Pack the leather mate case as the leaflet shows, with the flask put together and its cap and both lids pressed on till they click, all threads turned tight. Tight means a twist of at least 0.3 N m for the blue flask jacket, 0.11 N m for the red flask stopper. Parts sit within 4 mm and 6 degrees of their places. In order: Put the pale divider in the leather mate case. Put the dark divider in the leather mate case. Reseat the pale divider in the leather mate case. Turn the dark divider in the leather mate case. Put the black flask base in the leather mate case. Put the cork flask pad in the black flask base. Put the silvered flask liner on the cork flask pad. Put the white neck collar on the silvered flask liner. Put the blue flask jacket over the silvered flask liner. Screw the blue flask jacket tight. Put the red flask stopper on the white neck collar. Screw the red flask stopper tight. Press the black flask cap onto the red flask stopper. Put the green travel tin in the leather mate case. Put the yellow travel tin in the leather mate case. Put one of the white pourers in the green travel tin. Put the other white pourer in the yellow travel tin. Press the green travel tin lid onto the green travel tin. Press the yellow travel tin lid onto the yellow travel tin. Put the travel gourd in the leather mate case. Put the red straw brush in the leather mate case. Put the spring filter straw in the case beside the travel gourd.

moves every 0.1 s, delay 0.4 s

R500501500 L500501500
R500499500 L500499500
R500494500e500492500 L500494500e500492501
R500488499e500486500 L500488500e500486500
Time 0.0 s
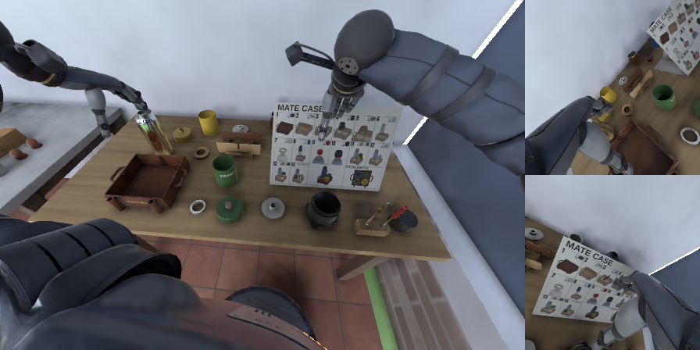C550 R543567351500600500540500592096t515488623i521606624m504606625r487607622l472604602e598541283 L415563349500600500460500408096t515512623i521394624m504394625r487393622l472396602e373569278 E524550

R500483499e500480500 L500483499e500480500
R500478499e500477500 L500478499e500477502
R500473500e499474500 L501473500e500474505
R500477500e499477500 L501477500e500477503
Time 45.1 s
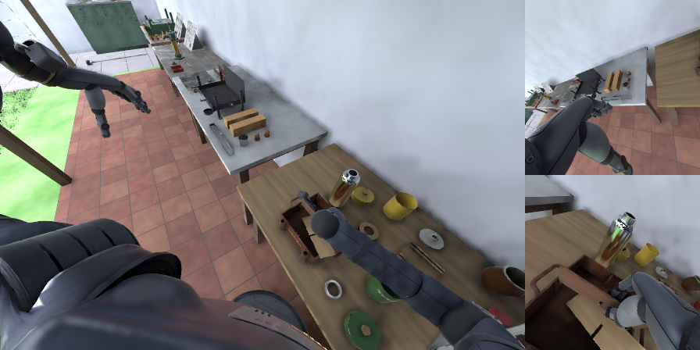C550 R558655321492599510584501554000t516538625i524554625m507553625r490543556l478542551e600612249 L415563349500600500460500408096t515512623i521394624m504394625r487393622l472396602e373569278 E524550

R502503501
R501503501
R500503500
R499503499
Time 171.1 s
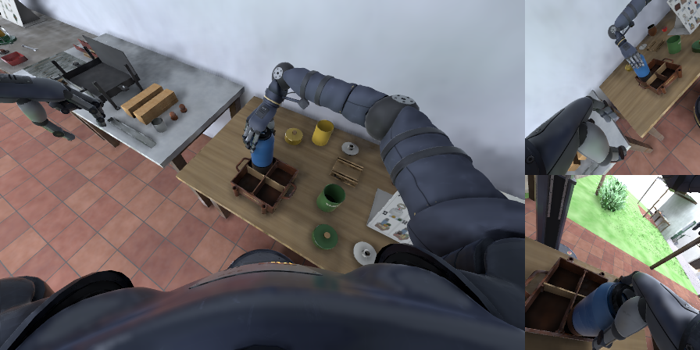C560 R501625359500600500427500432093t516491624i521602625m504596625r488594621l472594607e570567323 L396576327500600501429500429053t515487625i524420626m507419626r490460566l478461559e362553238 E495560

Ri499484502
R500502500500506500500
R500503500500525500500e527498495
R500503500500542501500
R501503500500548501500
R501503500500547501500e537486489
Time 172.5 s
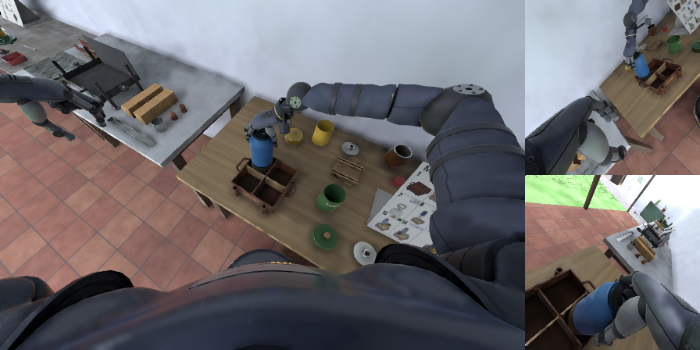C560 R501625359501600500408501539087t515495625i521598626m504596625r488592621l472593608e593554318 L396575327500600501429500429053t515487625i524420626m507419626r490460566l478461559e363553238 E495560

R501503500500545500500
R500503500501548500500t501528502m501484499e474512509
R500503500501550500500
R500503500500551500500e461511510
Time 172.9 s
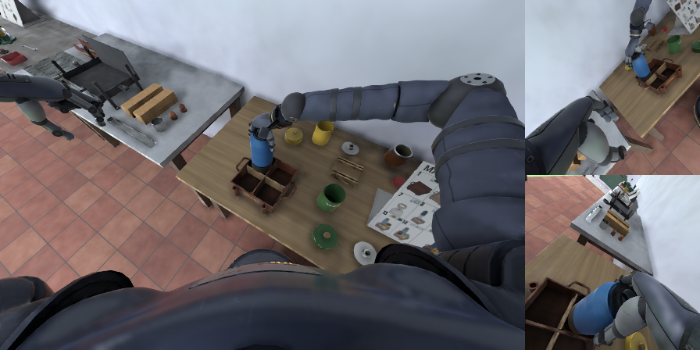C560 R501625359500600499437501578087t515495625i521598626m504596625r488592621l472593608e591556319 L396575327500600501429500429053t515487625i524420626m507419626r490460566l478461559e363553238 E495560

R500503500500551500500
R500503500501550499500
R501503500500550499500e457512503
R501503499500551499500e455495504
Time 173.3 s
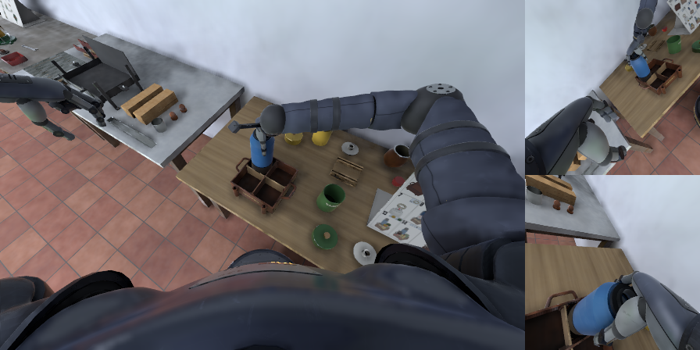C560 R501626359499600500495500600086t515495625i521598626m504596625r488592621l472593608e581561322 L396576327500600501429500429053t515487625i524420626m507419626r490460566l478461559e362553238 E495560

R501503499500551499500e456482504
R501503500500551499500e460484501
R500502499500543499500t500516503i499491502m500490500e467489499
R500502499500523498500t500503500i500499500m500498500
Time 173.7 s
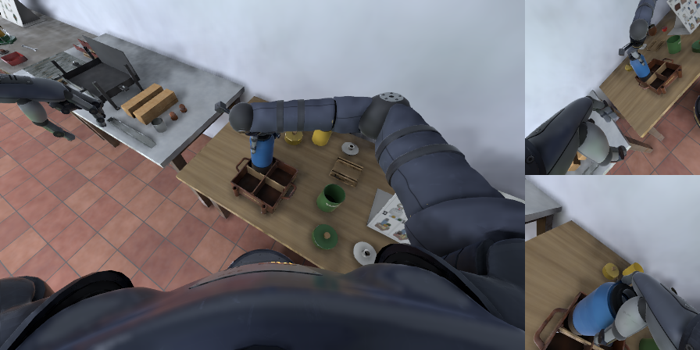C560 R501626359499600500565501576086t515495625i521598626m504595625r488592621l472593608e564567324 L396576327500600501429500429053t515487625i524420626m507419626r490460566l478461559e363553238 E495560

Rt500499500i500501500m500501500r500501500l500501500
R501502499t500499500i500501500m500503500r500503500l500503499
Rt500499500m500504500r500505500l500504498
Rt500498500i500505499m500508500r500509500l500506497
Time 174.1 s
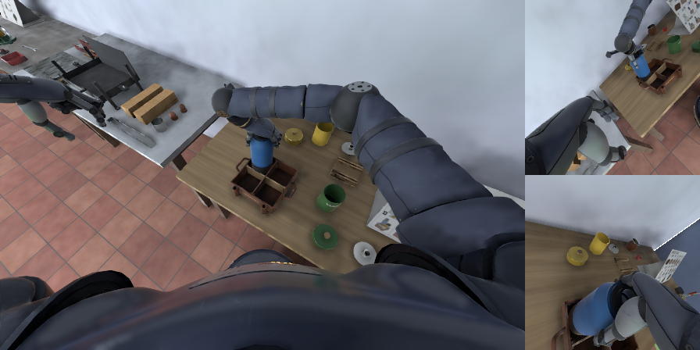C560 R501626359499600500599501514088t515494625i521598626m505595625r488592621l472593608e547561325 L396576327500600501429500429053t515487625i524420626m507419626r490460566l478461559e363552238 E495560

Rt500490495i499512495m500514497r500515497l500512493
Rt500489494i499513494r500514497l500512493
Rt499491494i499507496r500509497
Rt499498499i500500499
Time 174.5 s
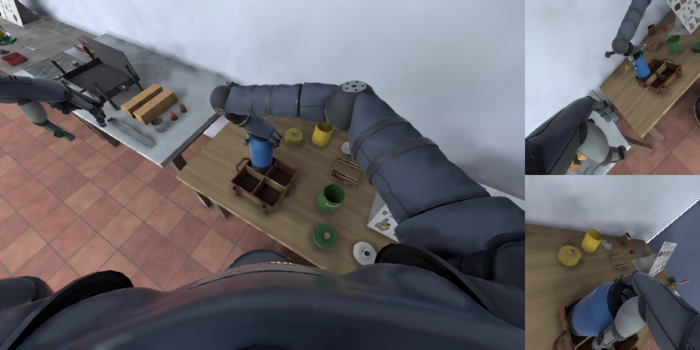C560 R501626359500600500600500509096t515489623i522602625m505600625r488596622l472595607e546561325 L396576327500600501429500429053t515487625i524420626m507419626r490460566l478461559e362552238 E495560

Rt500501501i500498501
Rt500503502l499503498
Rt500503501
hold
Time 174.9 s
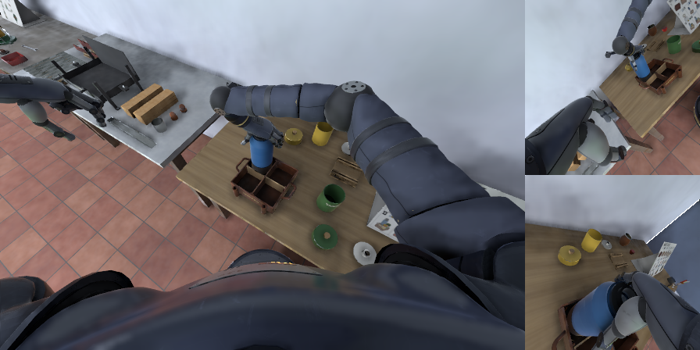C560 R501626359500600500600500509096t515477617i521614620m504612623r488612618l473604602e545561325 L396576327500600501429500429053t515487625i524420626m507419626r490460566l478461559e362552238 E495560

R500497500500493501500
R500488500500473501500
R501482500500457500500e529472505
R501483500500451500500e533468504
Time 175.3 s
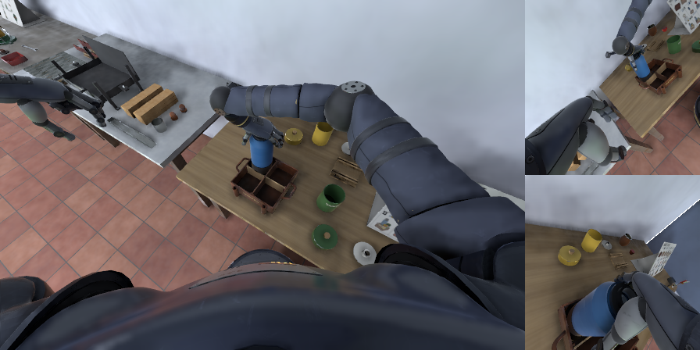C560 R501626359500600500600500509096t515481620i521612621m504612622r488612618l473605602e545561325 L396576327500600501429500429053t515487625i524420626m507419626r490460566l478461559e362552238 E495560

R501489499500450500500
R501495499500450500500
R501500500500451500500e542486495
R500501500500451500500 Le500497500
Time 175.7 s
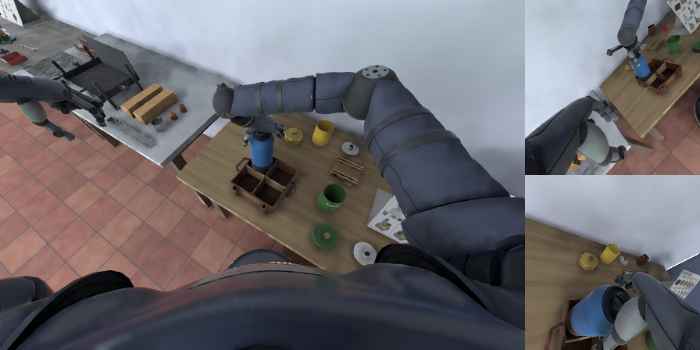C560 R501620359500600500585500552096t515481620i521612621m504612622r488612618l473605602e552554326 L396575327500600501429500429053t515487625i524420626m507419626r490460566l478461559e363552238 E495560

R500501500500450500500
R500501500499450500500
R501502499499452501500e536496488
R501501500500456501500
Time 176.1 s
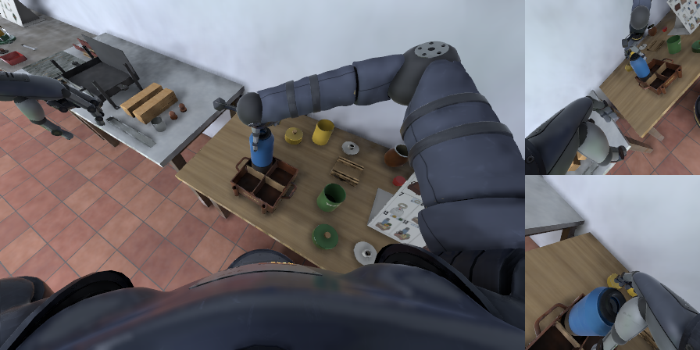C560 R501617359500600500525500597096t515481620i521612621m505612622r488612618l473605602e569545325 L396574327500600500429500429053t515487625i524420626m507419626r490460566l478461559e362552238 E495560

R500501501500460501500e513484493
R500501501499466500500
R500500501500471500500
R500501501500473501500
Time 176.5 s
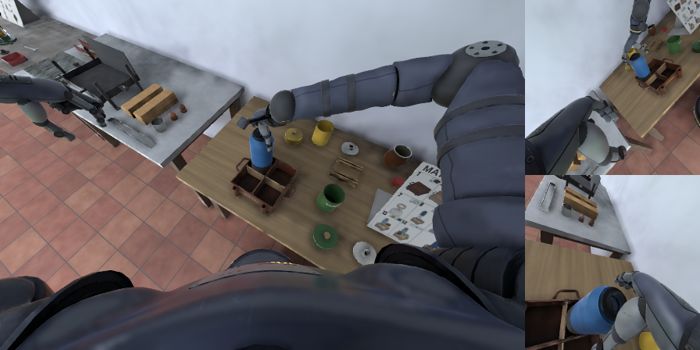C560 R501618359500600500453501588096t515481620i521612621m505612622r488612618l473605602e585543321 L396576327500600501429500429053t515487625i524420626m507419626r490460566l478461559e362552238 E495560

R500501502500474501500e507516499
R500501502500472500500e508536500
R501502500500470500500e506545499
R500502500500468500500e499544499
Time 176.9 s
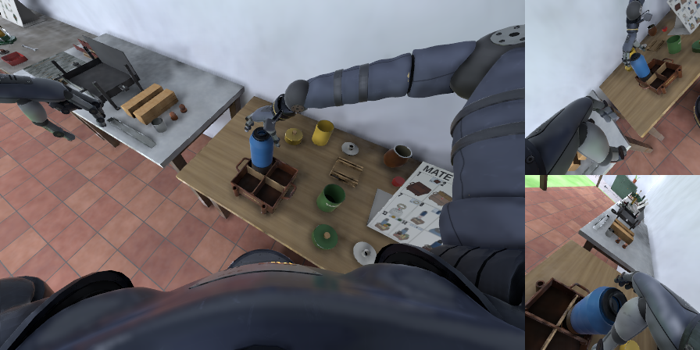C560 R501618359500600500414501550096t515481620i521612621m505612622r488612618l473605602e590538319 L396576327500600501429500429053t515487625i524420626m507419626r490460566l478461559e363552238 E495560

R500507500501462500500e485543503
R500513500500454500500e470535507
R500518500500450500500e457522511
R499520500500451500500t500503501i500496502m499496501r500499501l499500500e450511511
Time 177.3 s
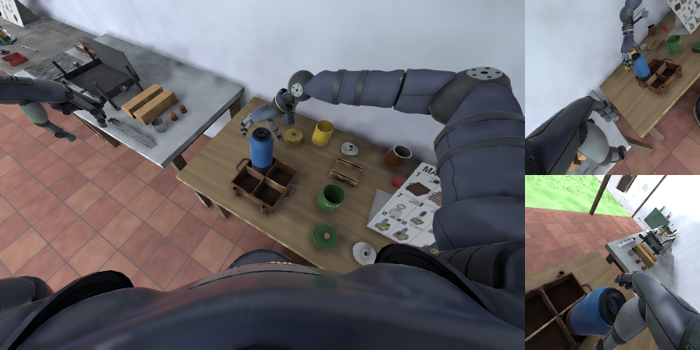C560 R501619359500600499401500515096t515481620i521612621m505612622r488612618l473605602e591551319 L396576327500600501429500429053t515487625i524420626m507419626r490460566l478461559e362552238 E495560

R499514500500467500500t500506503i500494503m499494503r500497502l499495503
R500506500501487500500i500494503r500496503
R502501500501497499500t500505502i500495502m500495501r500496503l500495502
Rt500505502i500496502m500495501r500495502l500495502
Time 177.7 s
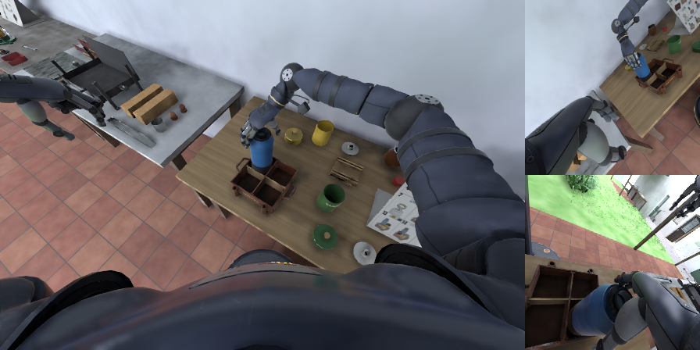C560 R501624359500600499414499449096t515482620i521612621m504612622r488612618l473605602e580566321 L396576327500600501429500429053t515487625i524420626m507419626r490460566l478461559e362552238 E495560

Ri500501500m500495500r500494501l500495502
Rm500495500r500495500l499494502
Rt500498500m500495500r500496500l499494501
Rm500495500r499496500l499497500
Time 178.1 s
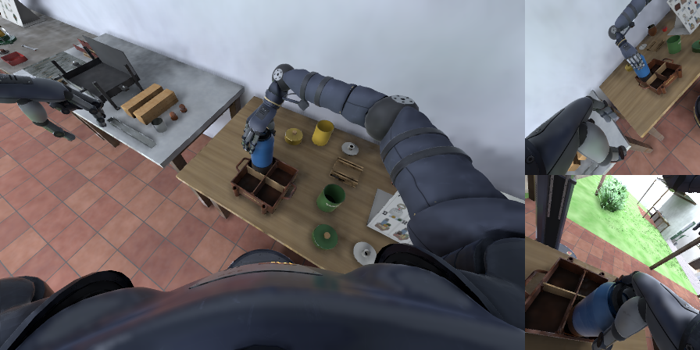C560 R501626359500600499427500432096t515488623i521605624m504605625r488608621l473596606e570568323 L396576327500600501429500429053t515487625i524420626m507419626r490460566l478461559e362552238 E495560

Rm500495500r499496500l500500499
Rt500506502i500498501m500499500l499510497
Rt500519504i500492502m500497500r500498500l499515495
Rt500530505i500485504m500493500
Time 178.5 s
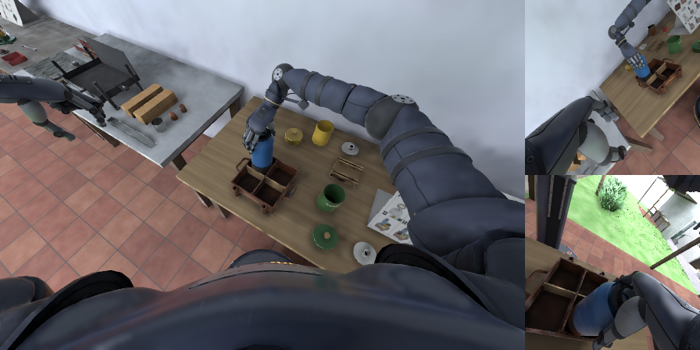C560 R501626359500600500427500432096t515487623i521607624m504599625r488601622l473584611e570567323 L396576327500600501429500429053t515487625i524420626m507419626r490460566l478461559e363552238 E495560

Rt500533503i499482504m501490500
Rt500530503m501490500
hold
hold
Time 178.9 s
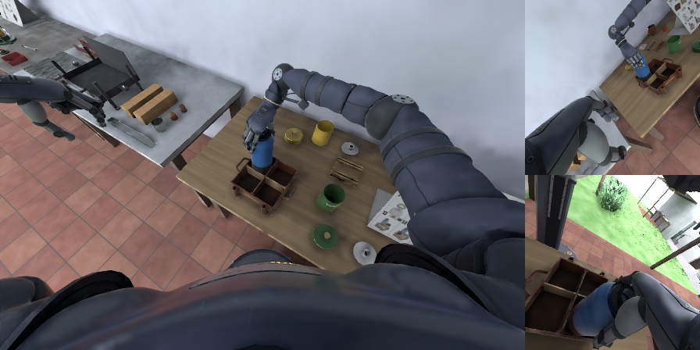C560 R501626359500600500427500432093t515493624i521605624m504597625r487598622l472594607e570567323 L396576327500600501429500429053t515487625i524420626m507419626r490460566l478461559e362552238 E495560

R500503501500521500500
R501503501500542500500
R502503500500549500500e546496488
R502503500500548500500e540486489
R501503500500543501500e530479492
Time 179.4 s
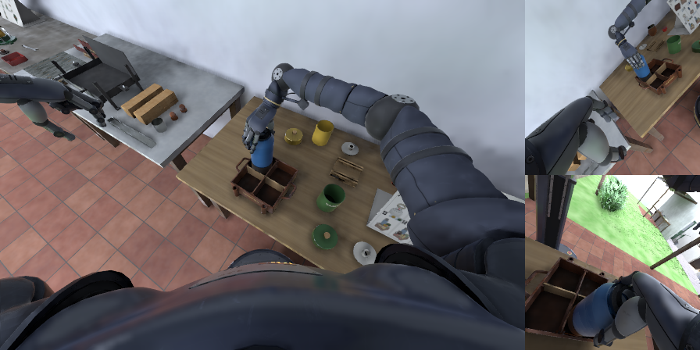C560 R501626359501600500424500435091t515494625i522604625m504596625r487597622l472597606e570567323 L396576327500600501429500429053t515487625i524420626m507419626r490460566l478461559e363552238 E495560

R501503500500536500500
R501504500500533500500t503529503m500491500e511476498
R501504499500532500500e505478500
R502504499500531500500e503484500
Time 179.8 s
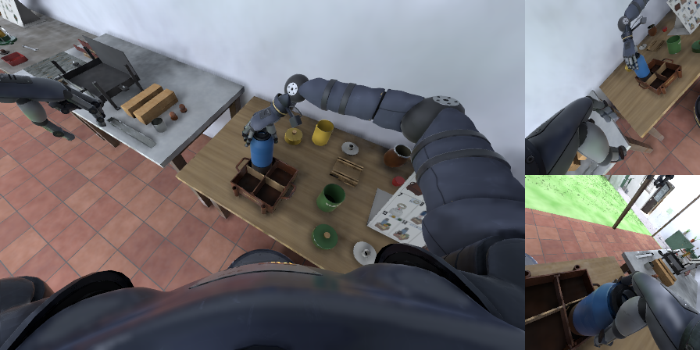C560 R501626359500600500400500500091t514494625i522604625m504596625r487597622l472597606e587565319 L396575327500600501429500429053t515487625i524420626m507419626r490460566l478461559e362552238 E495560

R501504499500530500500
R501504499500533500500
R501504499500539500500
R501504499500543500500
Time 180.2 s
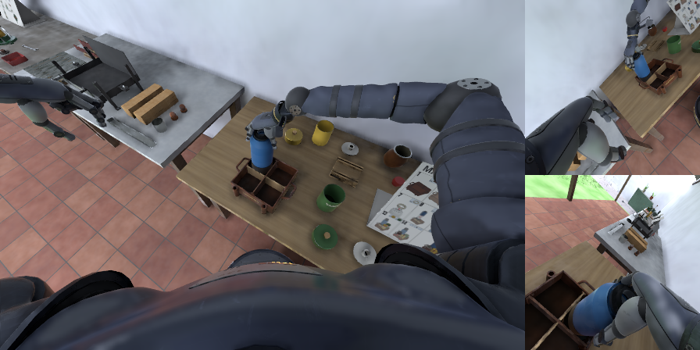C560 R501626359501600500412501547090t515494625i522603625m504596626r487597622l472597606e592556318 L396576327500600501429500429053t515487625i524420626m507419626r490460566l478461559e363552238 E495560

R500504499500547500500e476515508
R500504500500550500500e465511511
R500504500500551499500e461513510
R500504499500551499500e457515508
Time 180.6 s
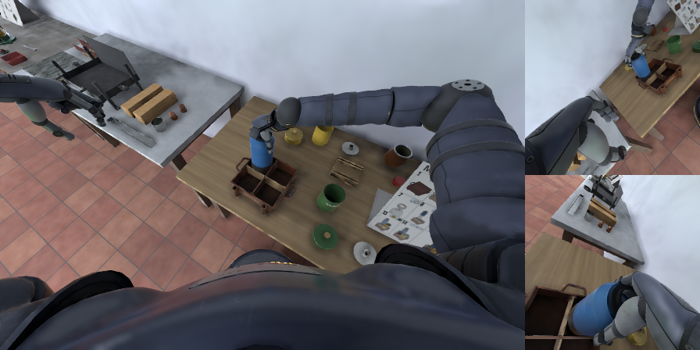C560 R501626359500600499448500585090t515494625i522603625m504596626r487597622l472597606e591557319 L396575327500600501429500429053t515487625i524420626m507419626r490460566l478461559e362552238 E495560

R500504499501551499500e455513506
R500503499500551499500e455514503
R500504498500550499500e456501503
R500504498500550499500e456484504
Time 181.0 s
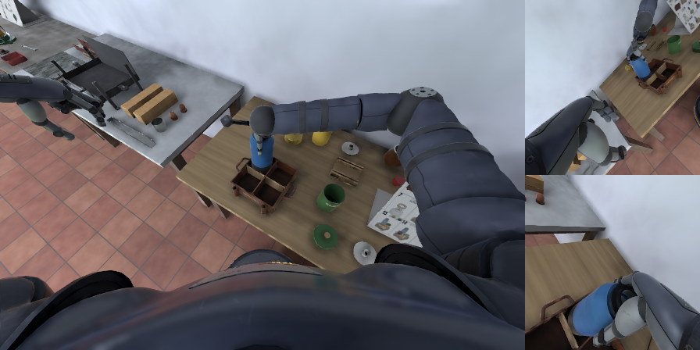C560 R501626359499600499519501598090t515494625i522603625m504596626r487597622l472597606e578563322 L396576327500600501429500429053t515487625i524420626m507419626r490460566l478461559e363553238 E495560

R500504499500551499500e460481501
R500503499500546499500t501520503i498489503m500494500e465485499
R500503499500527499500t500506501i499497501m500498500
R500503499500509499500t500499499i500502499m500501500r500501500l500501500e493496499
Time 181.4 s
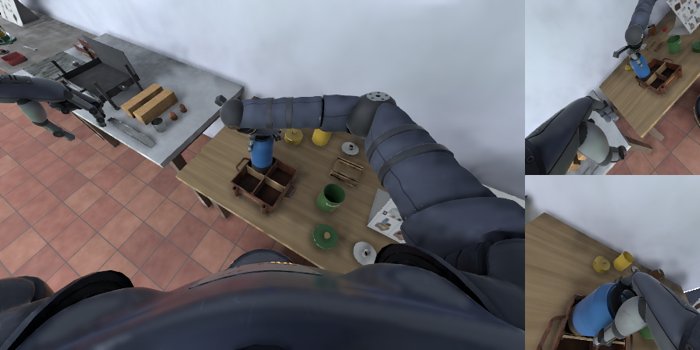C560 R500626359499600500581501558090t516494625i522603625m504596626r487597622l472597606e559566324 L396576327500600501429500429053t515487625i524420626m507419626r490460566l478461559e362552238 E495560

R500503499500502500500t500498499i501503499m500502500r500503500l500502499
Rt500497498i500504498m500503500r500504500l500503498
Rt500497498i500507497m500506500r500506500l500505497
Rt500491496i499509496m500514497r500512497l500509495
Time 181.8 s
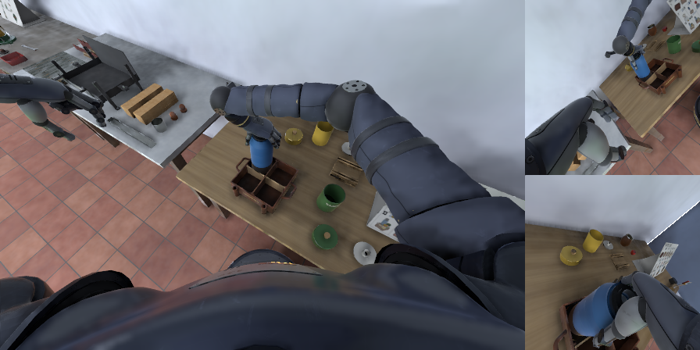C560 R501626359500600500600500509092t515493624i521604625m504596626r487597622l472597606e546560325 L396576327500600501429500429053t515487625i524420626m507419626r490460566l478461559e363552238 E495560

Ri499509495r500511496
Rt500495499i499510494m500508497
Rt500498500i500505497l500504497
R501498500500495500500i500503498l499504497
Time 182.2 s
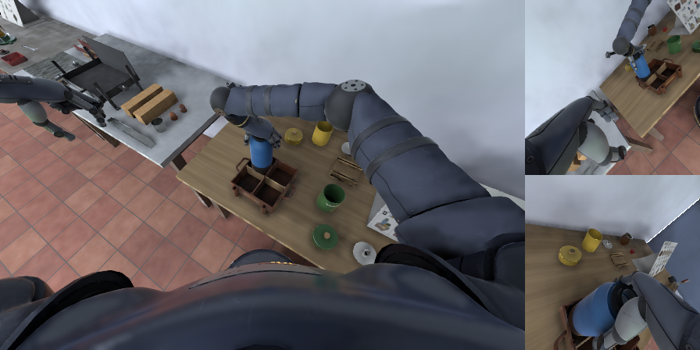C560 R501627359500600500600500509096t516490622i522608624m504602626r487604622l473599605e545560325 L396576327500600501429500429053t515487625i524420626m507419626r490460566l478461559e362552238 E495560

R500489500500477500500
R500482500500459500500e526473505
R502483500500452500500e532470504
R502488499500450500500l499504497e537475501
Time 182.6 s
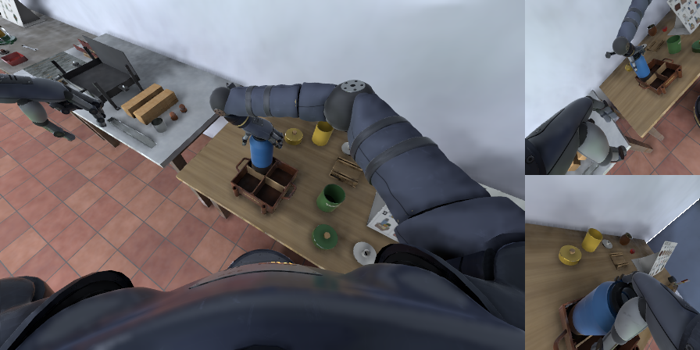C560 R500627359500600500600500510096t515482620i521613621m504612622r487613618l473607601e545560325 L396576327500600501429500429053t515487625i524420626m507419626r490460566l478461559e362552238 E495560

R501494499500450500500e537481499
R501499500500451500500e540484496
R501501500500451500500
R500502499500450500500
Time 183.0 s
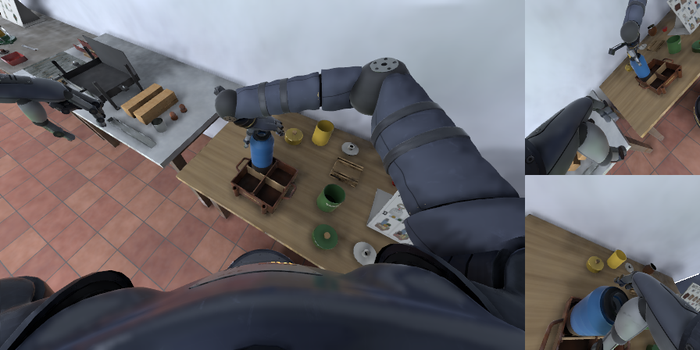C560 R501620359500600500576500565096t515482620i521612622m504612622r487613618l472608600e555551326 L396576327500600501429500429053t515487625i524420626m507419626r490460566l478461559e363552238 E495560

R500500500500450500500e541490489
R501501500499452500500
R501501500499456500500e526490490
R500502501499459501500e516483492
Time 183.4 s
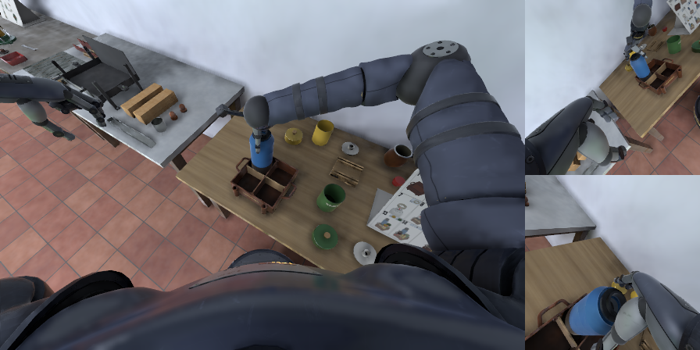C560 R501619359500600500510500599096t515482620i521612622m504612622r487613618l472609599e572545325 L396575327500600501429500429053t515487625i524420626m507419626r490460566l478461559e363552238 E495560

R500501501500464501500
R500500502500470501500
R500501502500474500500
R500501502500475500500e505514500
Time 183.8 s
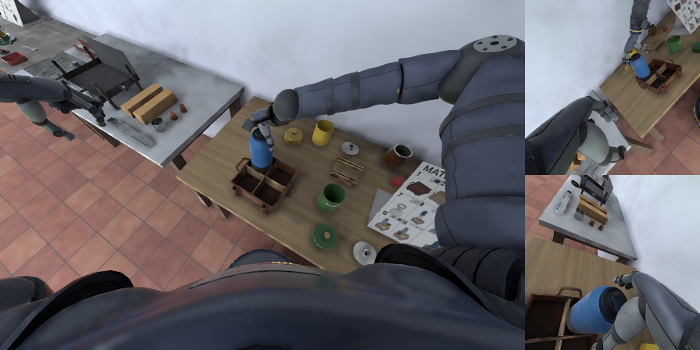C560 R501619358501600499443501582096t515482620i521612622m504612622r487613618l472609599e586541320 L396575327500600501429500429053t515487625i524420626m507419626r490460566l478461559e362553238 E495560

R500501501500473500500e512536499
R501501500500470501500e509546499 Le500499501
R501502500500469501500e502544499
R500505500500464500500e487543503
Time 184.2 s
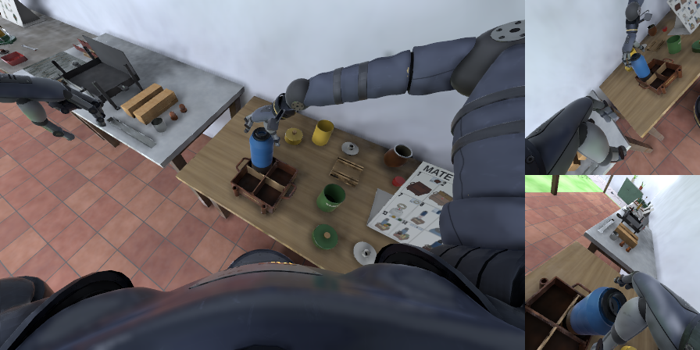C560 R501619359501600500413501549096t515482620i521612622m504612622r487613618l472609599e588536319 L396575327500600501429500429053t515487625i524420626m507419626r490460566l478461559e363552238 E495560

R500511500500456499500
R500517501501451500500
R499520501501450500500
R499517500500461500500t500505503i500490504m500495503r500496503l500492505
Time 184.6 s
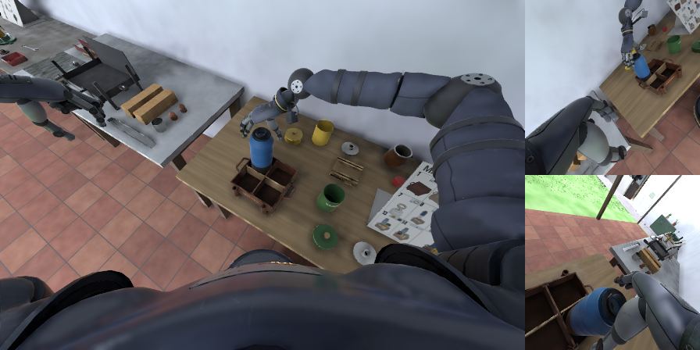C560 R501619359500600499400500497096t515482620i521612622m504612622r487613618l472609599e589559319 L396575327500600501429500429053t515487625i524420626m507419626r490460566l478461559e362552238 E495560

R500508499500481500500
Rt500506502m500494502r500495503
Rt500506502i500501500m500494501r500494501l500495502
Rt499500500m500495500r500493501l500495502
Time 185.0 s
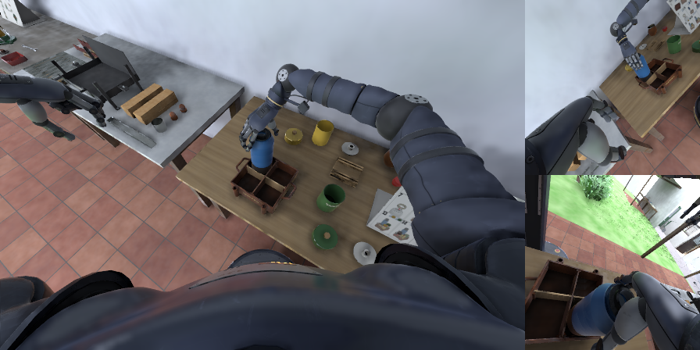C560 R501626359500600499421500439096t515482620i521611622m504612622r487613618l472609599e575566322 L396576326500600501429500429053t515487625i524420626m507419626r490460566l478461559e362552238 E495560

Rt500498499m500494500l500495502
Rm500495500r500495500l500494502
Rm500494501r500496500l499494501
Rt500499500m500494500r500496500l499497500
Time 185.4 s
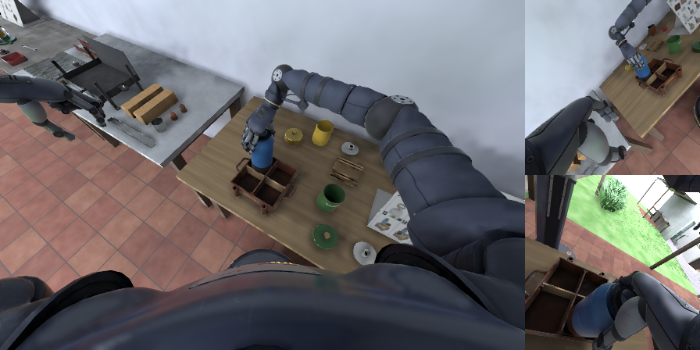C560 R501627359500600500427500432096t515489623i521604625m504604625r487605621l473596607e570568323 L396576327500600501429500429053t515487625i524420626m507419626r490460566l478461559e362552238 E495560

Rt500499500m500495500r500495500l499501499
Ri501501500m500495500l499503498
Rt500507502i500496501m500499500l499513496
Rt500519504i500490503m500496500
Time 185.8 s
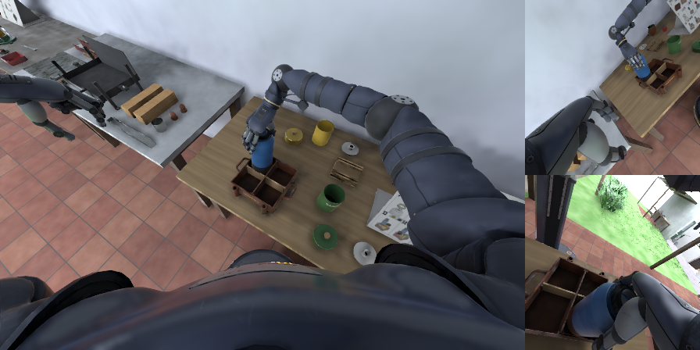C560 R501627359500600500427500432096t515486622i521605625m504597626r487599622l473584611e570567323 L396576327500600501429500429053t515487625i524420626m507419626r490460566l478461559e363552238 E495560

Rt500530504i500484504m500492500
Rt501529503i500483504m500489500
Rt501531503i499479503m501484499r500497500l500499501
Ri499478502r500495500l500496502
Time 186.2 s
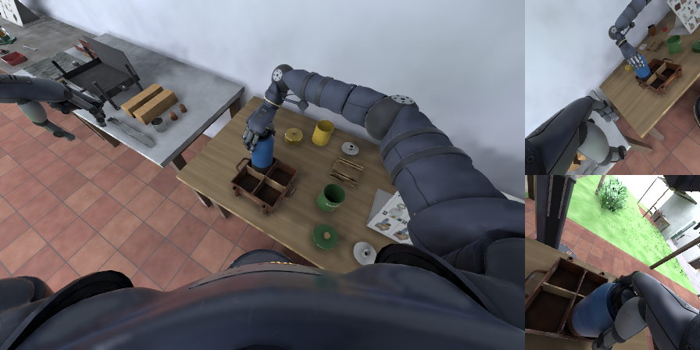C560 R501627359500600500427500432094t515489623i521602625m504595625r487595622l473590609e570567323 L396576327500600501429500429053t515487625i524420626m507419626r490460566l478461559e363552238 E495560

hold
Ri499484502
R500502500500510500500
R500503500500529500500e531496494
R501503500499542501500
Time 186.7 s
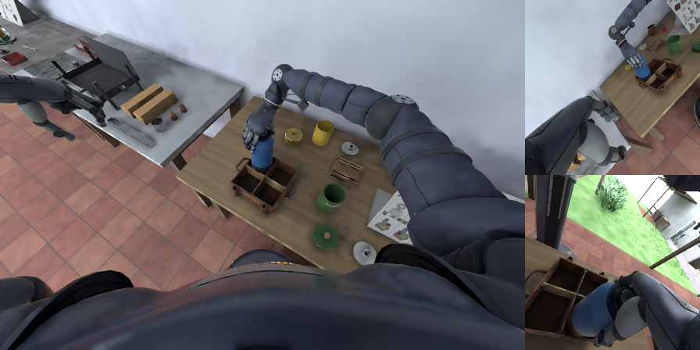C560 R501626359500600500427500432087t515494624i521598626m504594626r487592622l472593608e570567323 L396576327500600501429500429053t515487625i524420626m507419626r490460566l478461559e363552238 E495560

R502503500499546501500
R502503500500544501500
R501503499500540501500e525483493
R501503499500537501500
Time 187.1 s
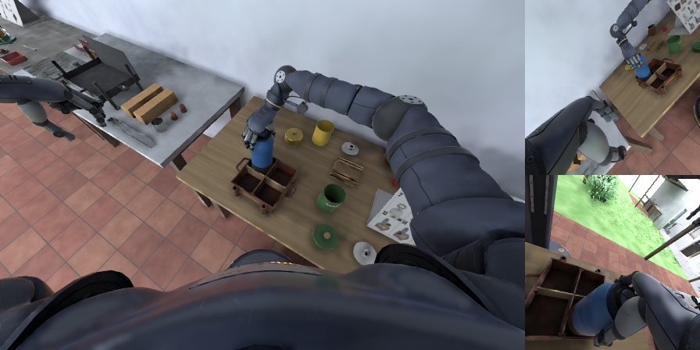C560 R501626359501600501415502448086t515494625i521597626m504594626r487590622l472590609e576566322 L396576327500600501429500429053t515487625i524420626m507419626r490460566l478461559e363552238 E495560

R501503499499535501500
R501503499499533501500e508501496
R500504498500534501500e506522494
R500504499500539500500e501532494
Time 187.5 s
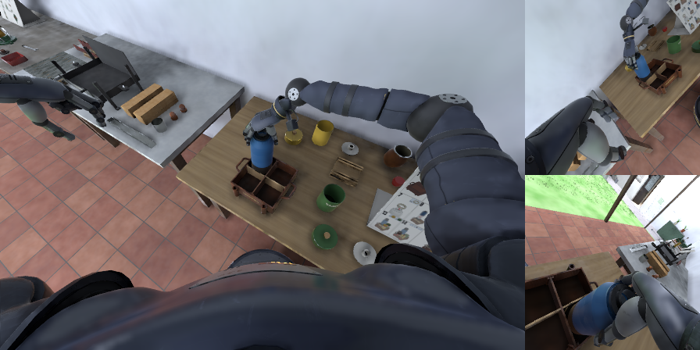C560 R501626359501600500401501510086t515495625i521598626m504595626r487590622l472590609e590562318 L396576327500600501429500429053t515487625i524420626m507419626r490460566l478461559e362552238 E495560

R500503499500544500500e492528498
R500503500501547500500
R500503500501547500500t503530503i499484502m500483499
R500503499501547500500e468514508
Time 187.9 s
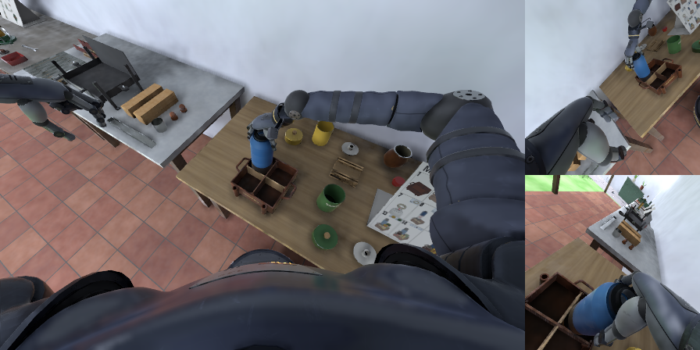C560 R501626359500600499418501558086t514495625i521598626m504595625r487590622l472590609e594562317 L396576327500600501429500429053t515487625i524420626m507419626r490460566l478461559e362552238 E495560

R500503499501542500500
R500503500501525500500
hold
R500503500501502499500
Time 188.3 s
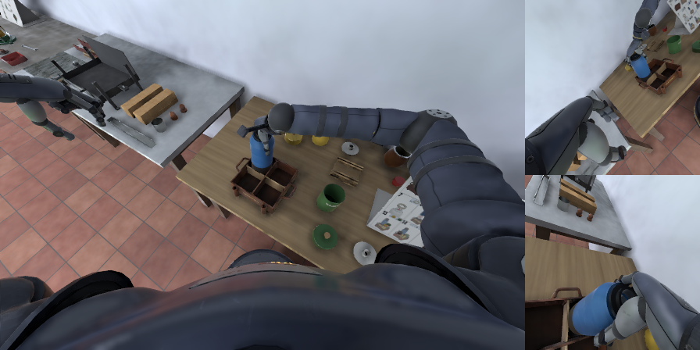C560 R501626359500600499473501596087t514494625i521598626m504595626r487590622l472590609e587572317 L396575327500600501429500429053t515487625i524420626m507419626r490460566l478461559e362552238 E495560

hold
hold
R501503499501511500500
R501503499501521500500
